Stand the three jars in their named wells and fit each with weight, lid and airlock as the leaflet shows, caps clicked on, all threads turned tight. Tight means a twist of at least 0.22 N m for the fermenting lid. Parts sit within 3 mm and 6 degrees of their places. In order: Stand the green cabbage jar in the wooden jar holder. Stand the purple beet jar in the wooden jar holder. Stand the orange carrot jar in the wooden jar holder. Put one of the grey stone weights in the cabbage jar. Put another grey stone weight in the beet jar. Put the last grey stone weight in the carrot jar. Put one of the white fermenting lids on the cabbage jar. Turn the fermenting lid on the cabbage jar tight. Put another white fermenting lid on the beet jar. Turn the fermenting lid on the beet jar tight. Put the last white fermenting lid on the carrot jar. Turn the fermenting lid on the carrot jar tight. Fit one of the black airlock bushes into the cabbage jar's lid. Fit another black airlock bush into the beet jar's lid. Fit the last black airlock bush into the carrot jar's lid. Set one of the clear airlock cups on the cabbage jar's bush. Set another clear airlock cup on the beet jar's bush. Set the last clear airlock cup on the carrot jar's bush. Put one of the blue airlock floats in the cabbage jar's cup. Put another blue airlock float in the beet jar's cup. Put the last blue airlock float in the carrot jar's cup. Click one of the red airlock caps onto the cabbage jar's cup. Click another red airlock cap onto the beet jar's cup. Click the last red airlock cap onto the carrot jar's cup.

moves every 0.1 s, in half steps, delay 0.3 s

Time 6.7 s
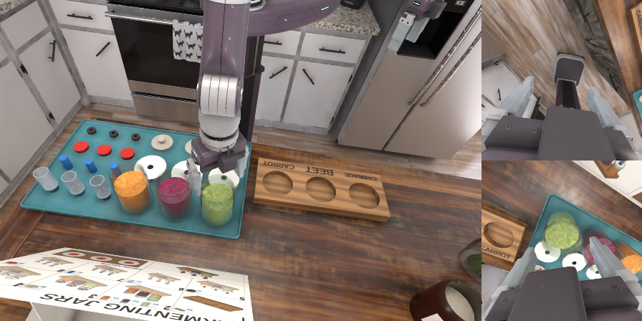C550 R493625341500600500414500449094e497510381 L620588443500600501423500437094e596476479

hold
R501512498
R501528496
R499538497
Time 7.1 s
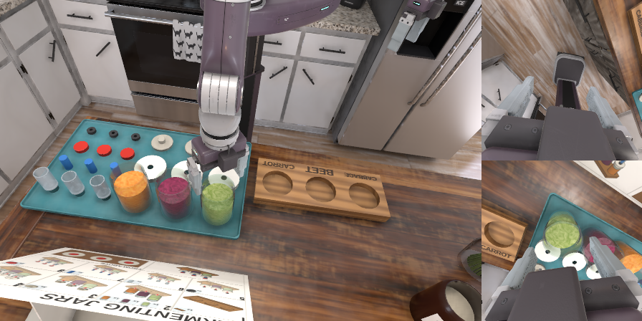C550 R494625342500600500414500449094e497510382 L620588443500600501423500437094e596476479

R499538502
R501538503
R501536503
R501534503
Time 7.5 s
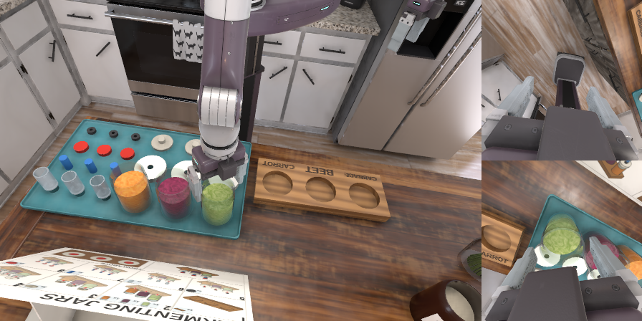C550 R494631340500600501414500449094e497515380 L620588443500600501423500437094e596476479

R501530503
R501516503
hold
hold
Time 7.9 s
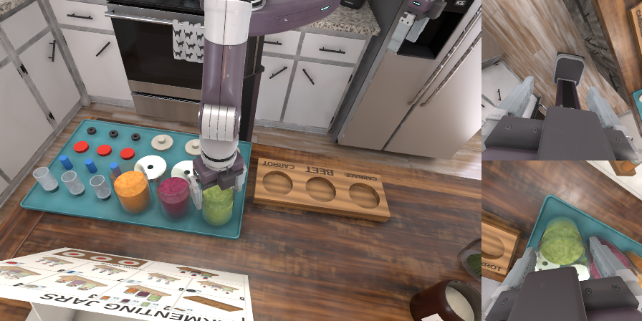C550 R494639340500600500414500449094e497521377 L620588443500600501423500437094e596476479

hold
hold
R501498503500500500478
hold
hold
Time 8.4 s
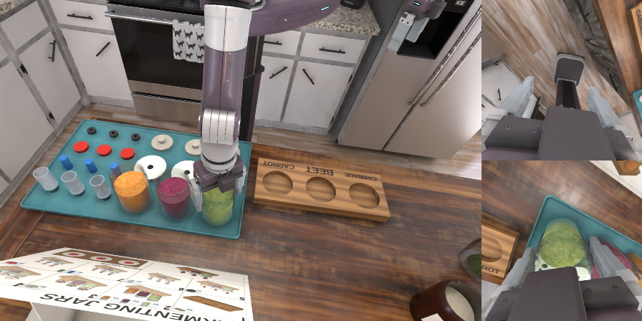C550 R494640341500600500414500449094e496523377 L620588443500600501423500437094e596476479

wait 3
R501492503
R501486503
R508472503
R520460506498498499500
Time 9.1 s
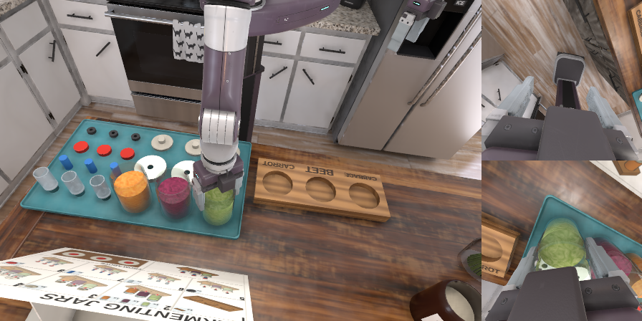C550 R494640341500600500414500449082e496523377 L620588443500600501423500437094e596476479

R537454510
R552452512500496500500
R572462514500494500500
R590474516500494500500
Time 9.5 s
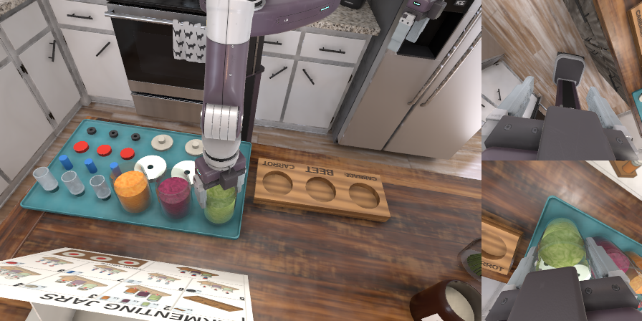C550 R495637341500600500414500449082e498520378 L619588443500600501423500437094e596476479

R607486519500494500500
R617490519500492500500
R623494520500492500500
R624492521498492499500
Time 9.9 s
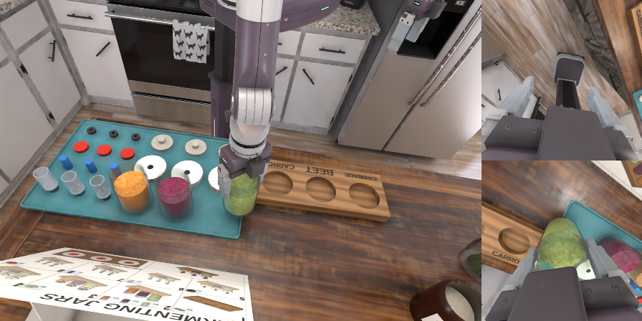C550 R509630343500600500416500446082e507513380 L620588443500600501423500437094e596476479

R626492523499490497500
R623492523499490497500
R624494521500492500500
R624494521498492499500
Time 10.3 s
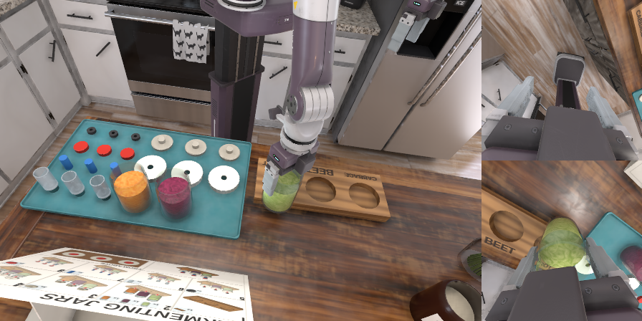C550 R534629346499600500419499442082e523513383 L620588443500600501423500437094e596476479

R624492521499492497500
R623492520499492497500
R612492518498492499500
R599494517498492499500
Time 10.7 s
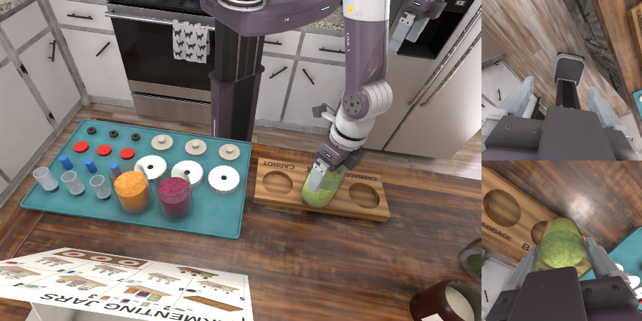C550 R560629350499600500422500437082e539517388 L620588443500600501423500437094e596476479

R581494515
R564494511499496497500
R542496508
R526500505
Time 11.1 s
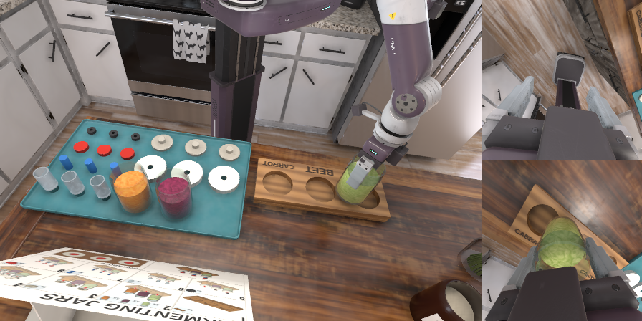C550 R583629354499600500426500433082e551523393 L620588443500600501423500437094e596476480

R512502503500498500500
R503500502
hold
hold
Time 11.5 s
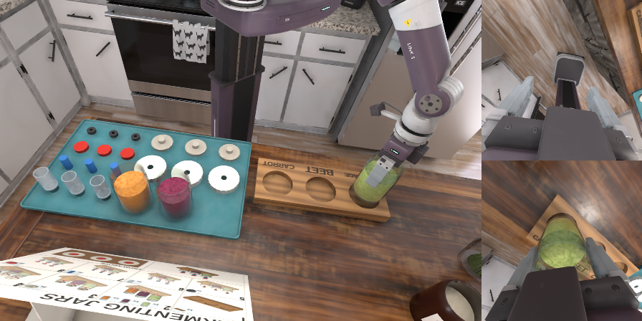C550 R594630355500600500427500431082e556528395 L620588444500600501423500437094e596476480

hold
hold
hold
R496494502
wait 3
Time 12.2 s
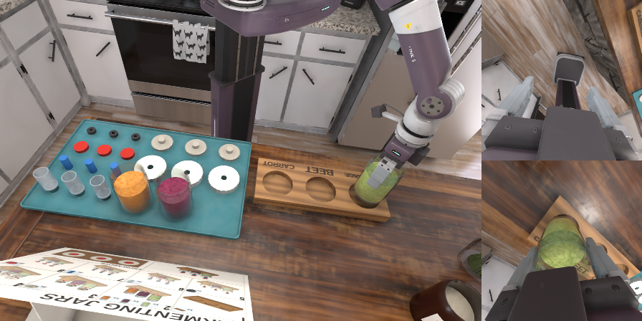C550 R594630355500600500428500431082e556530395 L620588444500600501423500437094e596476480

R498496503
R496502502
R494506501
R494506501
R494504501
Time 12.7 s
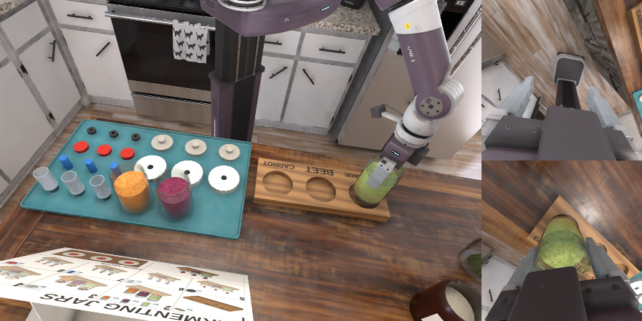C550 R594631355500600500428500431082e556530395 L620588444500600501423500437094e596476480

R496504502
R498504503
R498506503
R498506503
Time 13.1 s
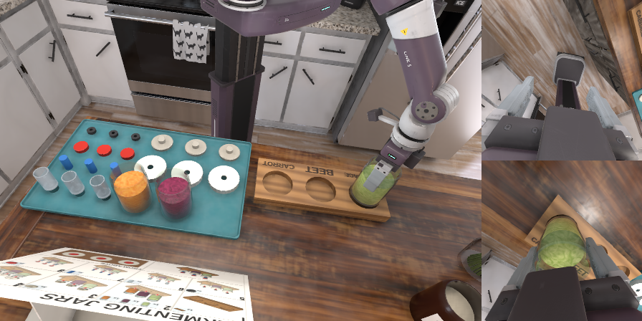C550 R593633355500600500428500431082e556531395 L620588443500600501423500437094e596476480

R499506502
R499506502
R498506503
R498506503
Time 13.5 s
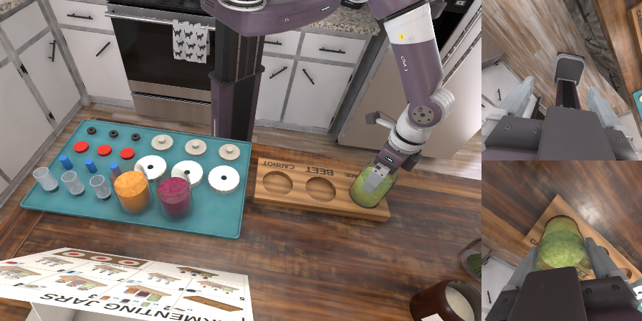C550 R593635355500600500428500431082e556533394 L620588444500600501423500437094e596476480

R498504503
R499504502
R499504502
R498494503
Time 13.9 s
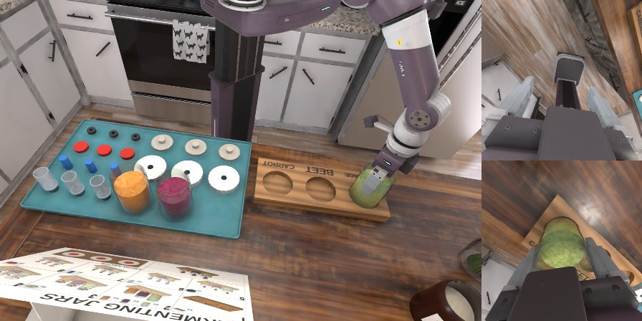C550 R593638355500600500428500431082e556535394 L620588443500600501423500437094e596476480

hold
hold
hold
R499494502
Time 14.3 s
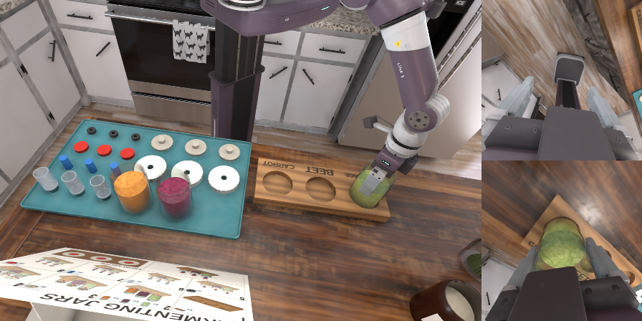C550 R593639355500600500428500431082e556536394 L620588444500600501423500437094e596476479

hold
R499494502500500500513
R499498502
R499498502498500499500
hold
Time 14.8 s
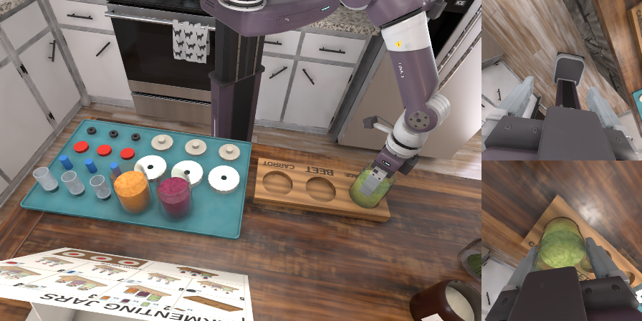C550 R593639355500600500428500431082e556536394 L620588444500600501423500437094e596476480

hold
R498494503
R498484503
R498466503
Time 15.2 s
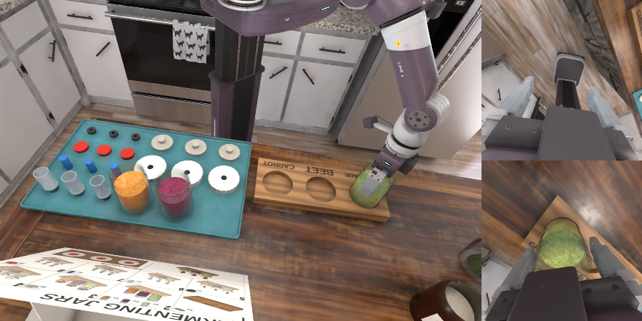C550 R593639355500600500428500431094e556536394 L620588444500600501423500437094e596476479

R499446502
R494440501500502500500
R489444502502504501500
R476456501502508501500
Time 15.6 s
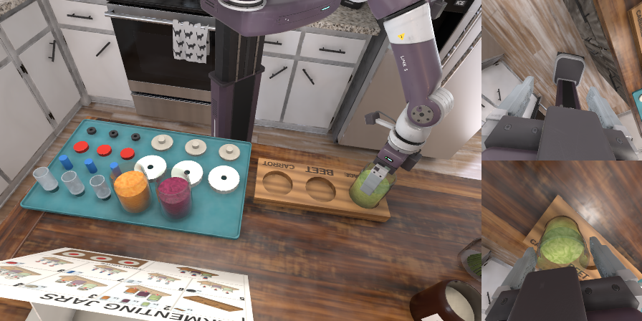C550 R593634355500600499428500431094e556533395 L620588443500600501423500437094e596476479

R462468497500512500500
R441482495500520500500
R422488495500526500500
R405494493502532501500
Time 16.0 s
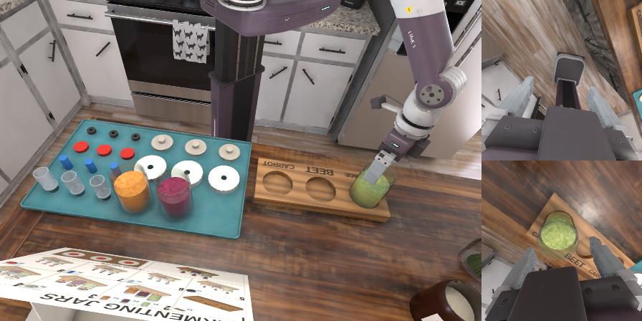C550 R591625355500600500426500433094e554523395 L620588444499600501423500437094e596476479

R388496492502538501500
R380500491500542500500
R375500490500542500500
R373500489501542503500
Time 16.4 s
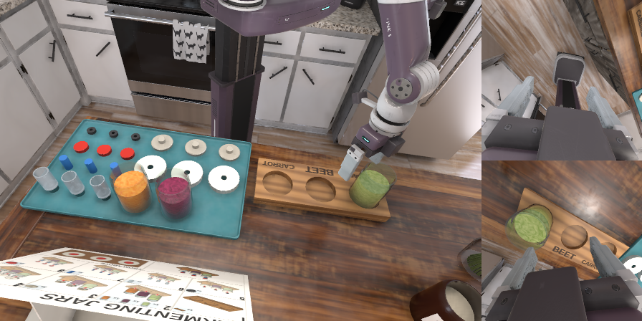C550 R573622353500600500413500450094e546515393 L620588444499600501423500437094e596476479

R373500489501542503500
R375500490501544503500
R375500490499544502500
R373500489499544502500
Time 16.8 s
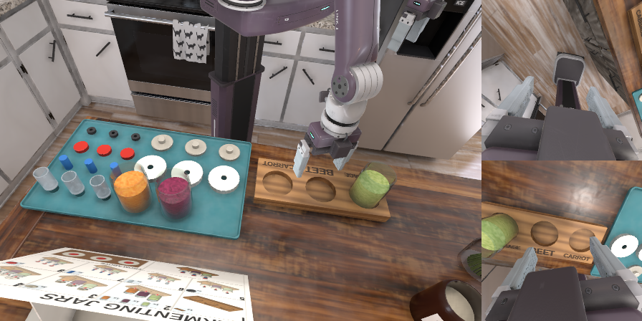C550 R548622351501600500402501479094e532509389 L620588444499600501423500437094e596476479

R374502492502542501500
R375500490502542501500
R373500489499544502500
R373500489499544502500
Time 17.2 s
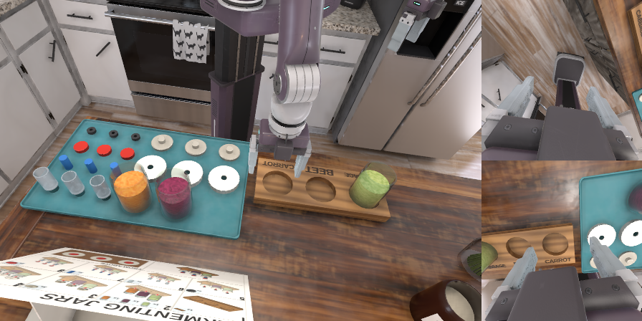C550 R522623349501600500401501510094e517506386 L620588443499600501423500437094e596476479

R375500490501542503500
R381500492501540503500
R390500493499538502500
R406500494499532502500
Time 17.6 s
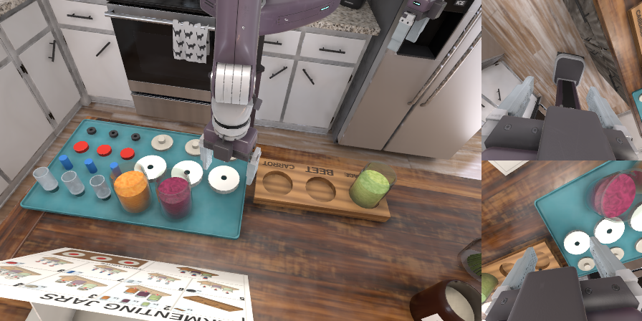C550 R496623347501600500408501540094e500507384 L620588443500600501423500437094e596476479

R424500496501526503500
R444500497499520504500
R462502497498514503500
R479502499
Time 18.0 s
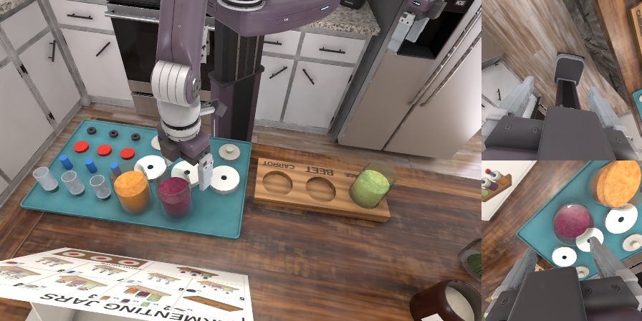C550 R475624345501600500421501562094e486509385 L619588443500600501423500437094e596476479

R492502502500502500500
R498502503
hold
hold
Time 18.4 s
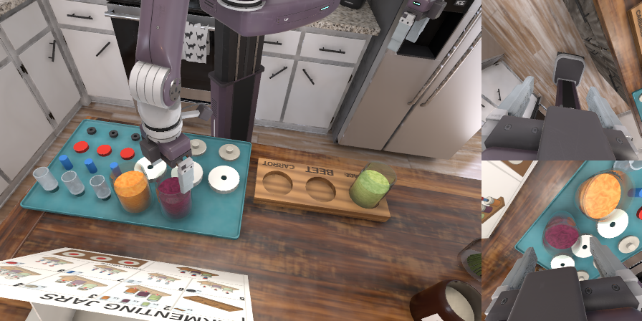C550 R468624344500600500427500568094e481511385 L620588443500600501423500437094e596476479

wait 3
R502498504
hold
hold
R501500503
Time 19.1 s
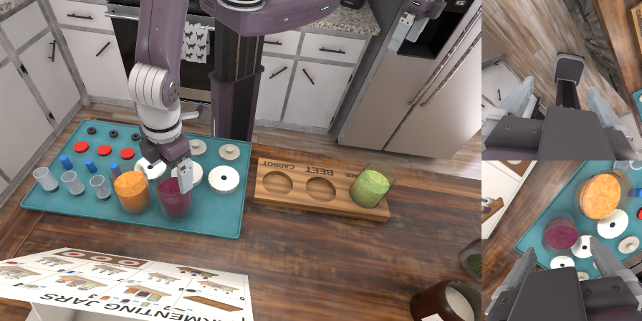C550 R468625344500600500427500568094e481512384 L620588443500600501423500437094e596476479

R501512503
R499526502
R499534502
R499536502
R501536503
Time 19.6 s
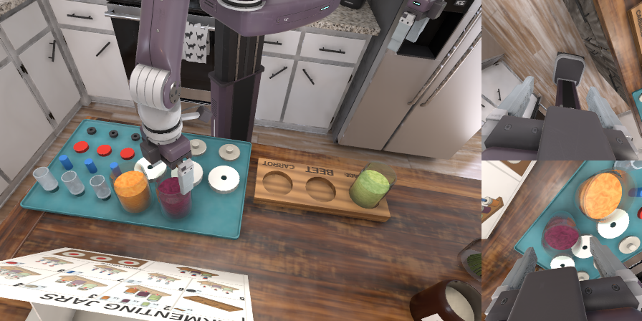C550 R468625344500600500427500568094e481513384 L620588443500600501423500437094e596476479

R501536503
R501534503
R499528502
R501516503
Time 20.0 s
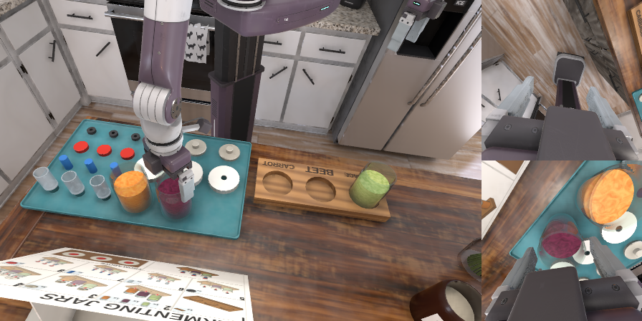C550 R468634344500600500427500568094e480519382 L620588443500600501423500437094e596476479

hold
R501498503
R501496503499500502478
hold
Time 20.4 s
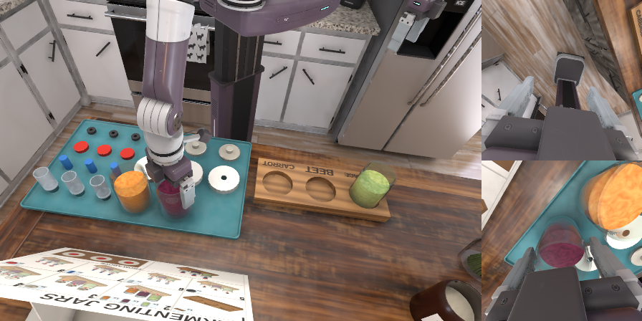C550 R468640344500600500427500568094e480525380 L620588443500600501423500437094e596476479

hold
hold
hold
hold
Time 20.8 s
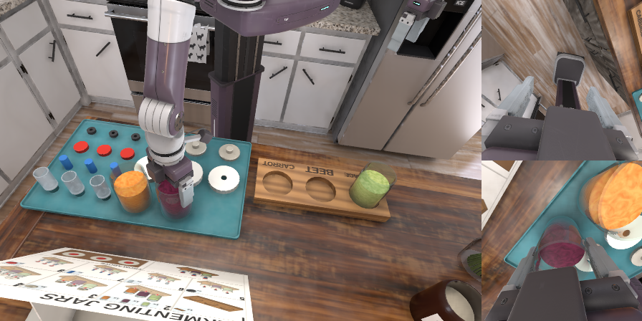C550 R468640344499600500427499568082e480525380 L620588443500600501423500437094e596476479

R499494502
R501488503
R505474503500498500500
R513462506500494500500
R528456509500488500500
R546454511500482500500
R568460513500476500500
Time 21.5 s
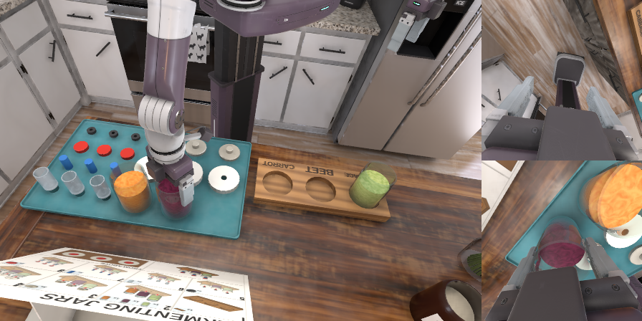C550 R468638344499600500426499568082e480523381 L619588443500600501423500437094e596476479

R583472516500468500500
R600484519500460500500
R613490521501456498500
R621492526501452498500
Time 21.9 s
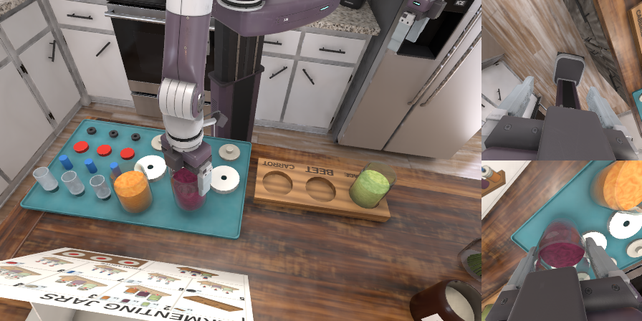C550 R479631346499600500417499556082e486515382 L620588443500600501423500437094e596476479

R622492525500450500500
R624494526500450500500
R625492524501452498500
R625492524501452498500
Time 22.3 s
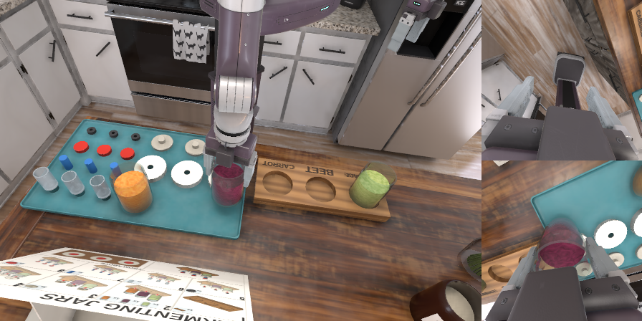C550 R502629349499600500404499527082e501511383 L620588443500600501423500437094e596476479

R623494523500450500500
R623494523498450499500
R621492524498452499500
R610492522500456500500
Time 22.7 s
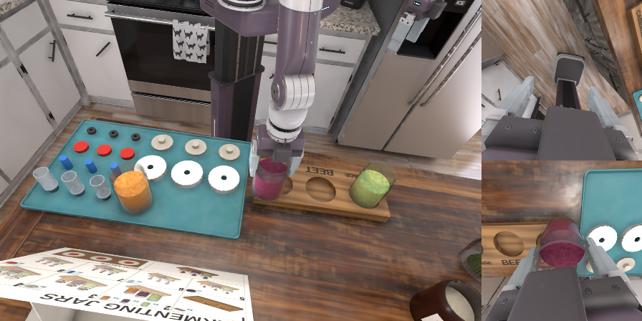C550 R528629353499600500400499492082e518510385 L620588443500600501423500437094e596476479

R597494520500462500500
R577494517501470498500
R559494512499476497500
R539498509498484499500
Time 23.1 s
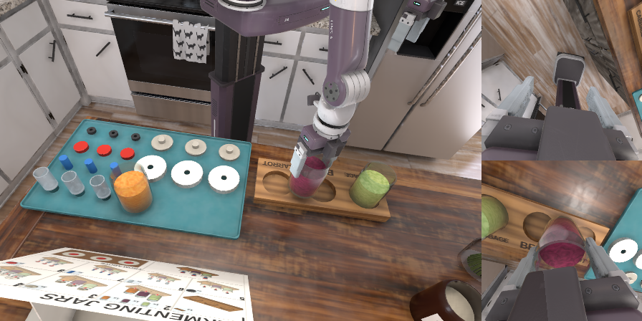C550 R551629357499600500409499459082e533511390 L620588443500600501423500437094e596476479

R524500506500490500500
R509500504
R502500501
R499498502
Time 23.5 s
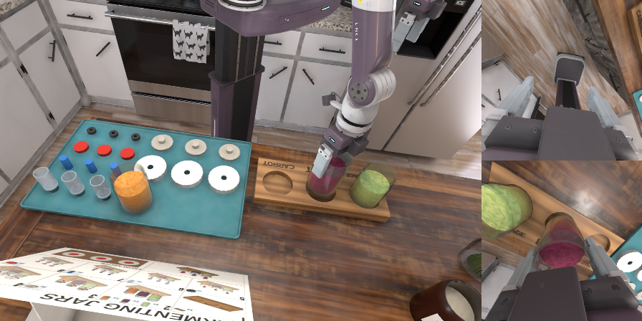C550 R562629359500600499415499447082e541513393 L620588443500600501423500437094e596476479

hold
hold
hold
hold
